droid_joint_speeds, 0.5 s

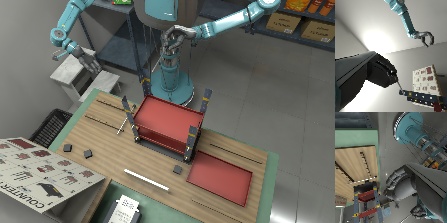R joints 64 26 -57 42 -64 77 -37, 604 -145 1024, 49 86 -15, -64 24 -73, 16, tips 15 31 124, 24 62 125, 7 62 125. L joints 79 74 -118 132 94 47 -88, 437 180 1157, 97 -18 -16, 6 81 -58, 6, tips 16 -36 124, 24 -58 126, 6 -57 124. Torso joints 416. Base. Camera 1089 460 1785, -46 -21 -86, -39 92 -1

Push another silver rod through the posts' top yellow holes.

[0.00, 0.00, 0.00, 0.00, 0.00, 0.00, 0.00, 0.83, 0.000, 0.000, 0.000, 0.000, 0.000, 0.000, 0.000, 0.000, 0.000, 0.15, 0.07, 0.06, -0.03, 0.03, -0.36, 0.32, 1.00, 0.000, 0.000, 0.000, 0.000, 0.000, 0.000, 0.000, 0.000, 0.000, 0.000, 0.000, 0.000, 0.000]
